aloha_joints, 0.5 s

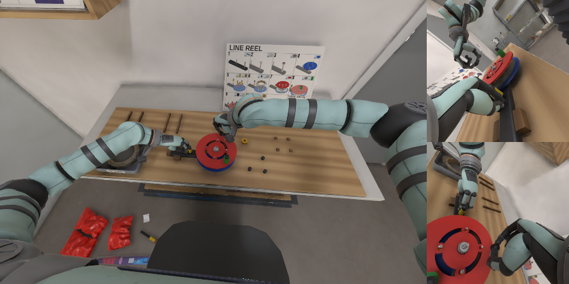R joints 80 40 -80 103 70 -60 61, 482 12 121, -1 0 -100, 70 71 -1, 4, tips 15 26 90, 15 47 92, 5 38 53. L joints 29 54 -38 100 112 -53 -42, 442 160 39, 8 -28 -96, -25 92 -29, 0, tips 13 -43 102, 18 -47 106, 3 -41 103. Torso joints 252. Base. Camera 124 7 587, 56 5 -83, 8 -100 -1
[0.514, 0.942, -0.672, 1.745, 1.952, -0.918, -0.736, 0.00, 0.013, -0.043, 0.102, 0.018, -0.047, 0.106, 0.003, -0.041, 0.103, 1.401, 0.705, -1.396, 1.800, 1.223, -1.045, 1.072, 0.05, 0.015, 0.026, 0.090, 0.015, 0.047, 0.092, 0.005, 0.038, 0.053, 0.252, 0.000, 0.000, 0.000]

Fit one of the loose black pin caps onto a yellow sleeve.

[0.511, 0.919, -0.684, 1.710, 1.943, -0.920, -0.756, 0.00, 0.014, -0.048, 0.100, 0.017, -0.038, 0.102, 0.003, -0.038, 0.103, 1.352, 0.641, -1.409, 1.726, 1.149, -1.009, 1.062, 0.00, 0.015, 0.032, 0.088, 0.017, 0.041, 0.089, 0.005, 0.038, 0.053, 0.251, 0.000, 0.000, 0.000]
